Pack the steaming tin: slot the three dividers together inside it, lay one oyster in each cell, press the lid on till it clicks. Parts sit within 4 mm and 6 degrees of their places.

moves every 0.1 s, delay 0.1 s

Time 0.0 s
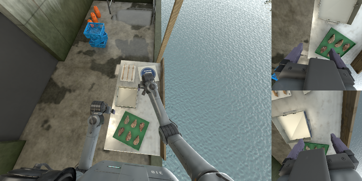C569 R518696327500600500599500489094e543642240 L440695278500600500599500489094e428649188

hold
B501502503
B504506510
B507511519
B511517529
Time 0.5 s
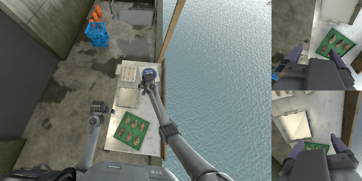C569 R519696326500600500600500491094e546641239 L441694276500600500600500491094e432649186

B514523539
B517528547
B520532554
B522536561
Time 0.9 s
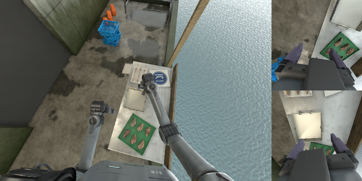C568 R511695327500600500600500491094e540640238 L434693276500600500600500491094e425648187

B523540567
B524543571
B526545575
B527547577
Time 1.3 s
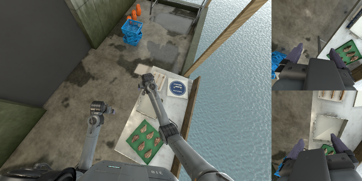C568 R515694334500600500600500493094e546640245 L438693282500600500600500493094e432648192

B527548579
B527547579
B526546577
B525545574
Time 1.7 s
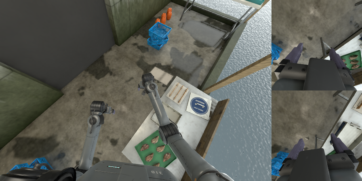C568 R520693331500600500600500494094e552638242 L444691278500600500600500494094e438646189

B524543571
B523540567
B522536561
B519531553
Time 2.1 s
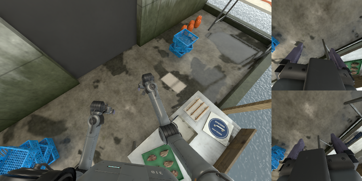C569 R515694330500600500600500493094e545639241 L438692278500600500600500493094e431647188

B516527546
B514522538
B511517529
B507511519
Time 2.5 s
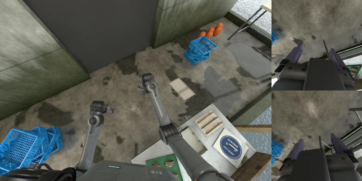C569 R517694325500600500600500491094e545639237 L439692275500600500600500491094e430647185

B503505509
hold
hold
hold
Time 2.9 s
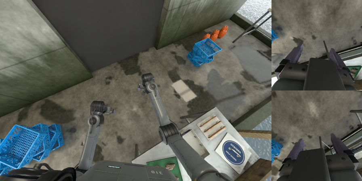C569 R523693329500600500600500490094e549638242 L445691279500600500600500490094e434646189

hold
R500500500
R501500501
R503500504502500499500
R507500508504500497500
R512500513506501496500
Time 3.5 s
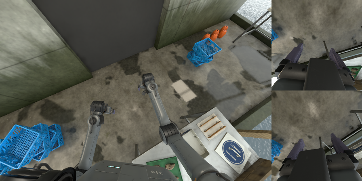C569 R524693330501600501600500490094e549638242 L445691279500600500600500490094e434646189

R517499519509501495500
R521499523511500494500
R525498527513500494500e526498507
R528497530515500494500e531496507
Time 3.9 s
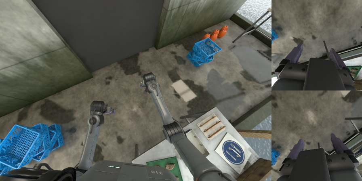C569 R531693337508599514599493489094e556638244 L445691279500600500600500490094e434646189

R531496530516500495500e533494507
R532497530516500496500e536493506
R535497528516499497500e539491506
R538497525516498498500e543488505
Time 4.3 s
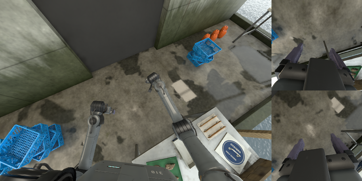C569 R544691351516592536598488487094e570635248 L445691279500600500600500490094e434646189

R541499521514498500500e545484503
R545502515512498502500e546482502
R549504508509498504500e547479499
R553507500505499506500e547476497
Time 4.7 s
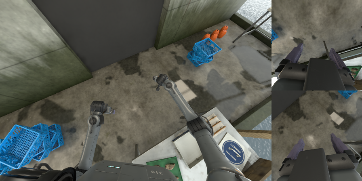C569 R562691360516582556599490487094e590628249 L445691279500600500600500490094e434646189

R558510491502500507500e547473494
R564513480498502508500e546471490
R571515468494504509500e544469486
R579516456491507509500e542469481
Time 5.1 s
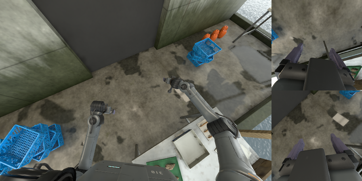C569 R588695356508581558599500486094e610617247 L445691279500600500600500490094e434646189

R586517444488510508500e538470477
R590516434486512507500e534472474
R591511426486514506500e532470472
R587504421486516505500e528471471
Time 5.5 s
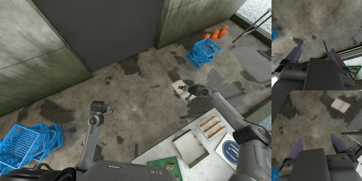C569 R625703332505590543595509471094e628604237 L445691279500600500600500490094e434646189

R581497419486517505500e523473471
R571493419487518505500e519474470
R563489421489519505500e517475473
R554486424490518505500e513476473
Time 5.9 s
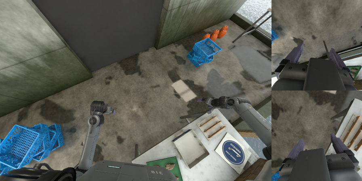C569 R661702297506597522584507446094e639591223 L445691279500600500600500490094e434646189

R546482429491518504500e511478475
R537482436492517504500e508480479
R530483444493515504500
R523484453495513503500
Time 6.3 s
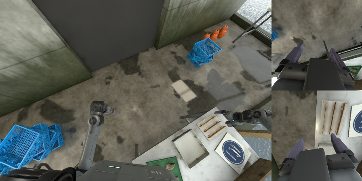C569 R682695265503600508565504424094e644581212 L445691279500600500600500490094e434646189

R517487461496511502500
R512490471497508501500
R507493482498505501500
R503496491499503501500
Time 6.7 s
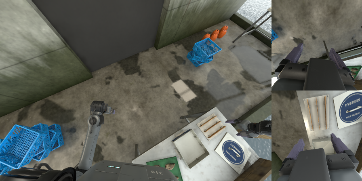C569 R691689247501600501551501414094e645576205 L445691279500600500600500490094e434646189

hold
hold
hold
R500501500 L500501500
R500505500e500504501 L500504500e500505500
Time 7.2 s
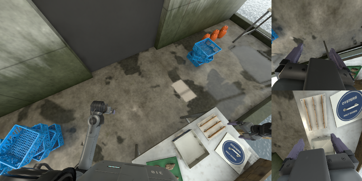C569 R692688245500600500548500412094e645575204 L445691279500600500600500490094e434646189

R500511500e500510501 L500510500e500511500
R500516501e500516500 L500516500e500517500
R500520500e500520501 L500521500e500520500
R500525500e500523502 L500525500e500521499
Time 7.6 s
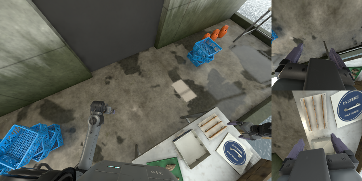C568 R687692244500600500548500413094e641579204 L440696277500600500600500490094e430650188

R500526500e499524502 L500526500e500520499
R500521500e500521500 L500521500e500520500
R501518499e500519499 L500518500e500520500
R501519500e500519500 L500519500e500520500
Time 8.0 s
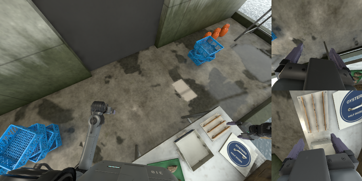C568 R689693241500600500547500412094e642579202 L443696278500600500599500489094e431649188

R500521500e500520501 L500521500e500520500
R499521500e500520500 L500521500e500520500
R500519499e500519499 L500519500e500520500
R500518500e500519499 L500518500e500520500
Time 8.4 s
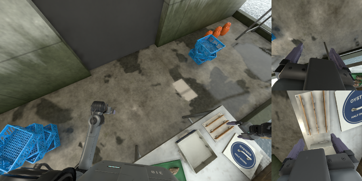C568 R689693245500600500549500413094e643579205 L442696277500600500600500491094e432649187

R500519500e500520500 L500519500e500520500
R500520500e500521500 L500520500e500520500
R500520500e500520500 L500520500e500520500
R500520500e500520500 L500520500e500520500
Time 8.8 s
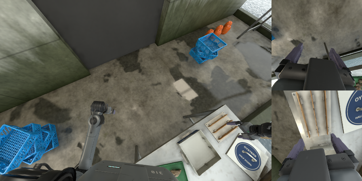C568 R690694242500600500548500413094e644581202 L444698275500600500600500490094e433651186

R500519500e500520500 L500520500e500520500
R500518500e500519500 L500518500e500520500
R500514500e501516498 L500514500e500520500
R500508500e501510498 L500508500e500514500
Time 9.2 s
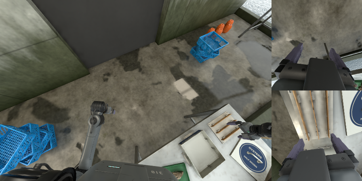C569 R688693242500600500548500412094e641580203 L441697277500600500600500490094e431650187

hold
hold
hold
hold
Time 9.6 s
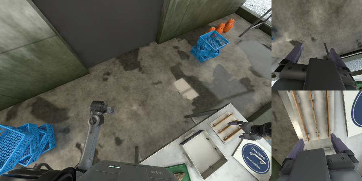C568 R688691240500600500548500412094e641578200 L441694275500600500599500490094e430649186

hold
R500508500500500500460
R500516500499500500460
R500517500499500500460
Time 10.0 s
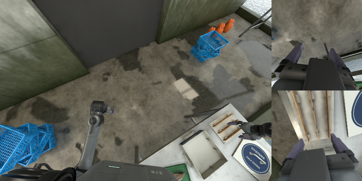C568 R688692240500600500548500412094e641579201 L441694275500600500599500490094e430649186

R500514500
R501511499500500499460
R500507500501500499470
R500504500
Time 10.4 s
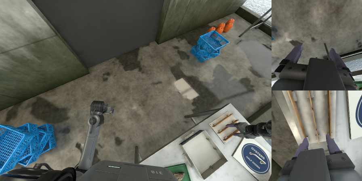C568 R688699240500600499548499412056e640583204 L441694275500600500599500490094e430649186

hold
hold
hold
hold
R504509502500500500484
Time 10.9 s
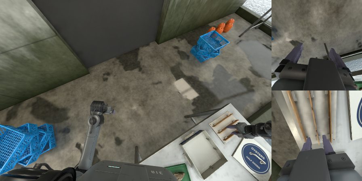C568 R688700240501600500548500412040e640583204 L441694275500600500599500490094e430649186

R507519503500501501500
R506526503
R505527502
R503524501
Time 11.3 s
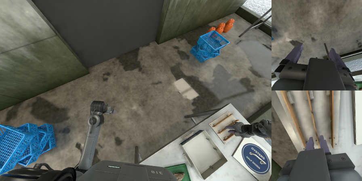C568 R690708241499600500547500412024e637592211 L441694275500600500599500490094e430649186

R501519500
R500511499
R500503500
hold
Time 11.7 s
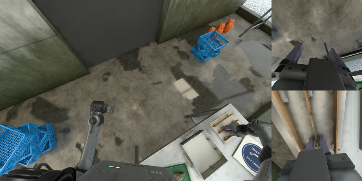C568 R690715241500600500547500412024e632601217 L441694275500600500599500490094e430649186

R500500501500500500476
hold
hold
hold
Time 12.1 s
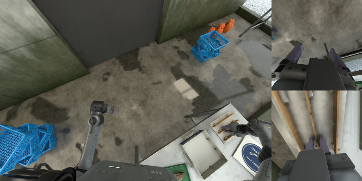C568 R690715241500600500547500412017e632601218 L441694275500600500599500490094e430649186

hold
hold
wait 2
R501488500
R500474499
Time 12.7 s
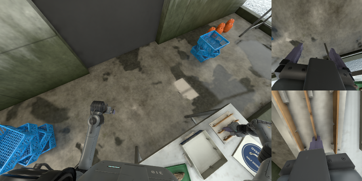C568 R690715241500600500547500412004e632601218 L441694275500600500599500490094e430649186

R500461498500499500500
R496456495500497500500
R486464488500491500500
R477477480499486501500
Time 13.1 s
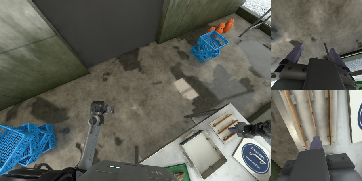C568 R690700240501600500549500413000e639585206 L441694275500600500599500490094e430649186

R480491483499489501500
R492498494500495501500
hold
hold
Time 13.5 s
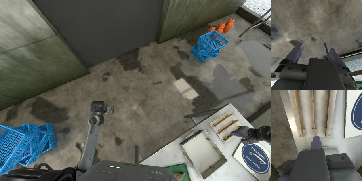C568 R683693235500600499561499421000e641575196 L441694275500600500599500490094e430649186

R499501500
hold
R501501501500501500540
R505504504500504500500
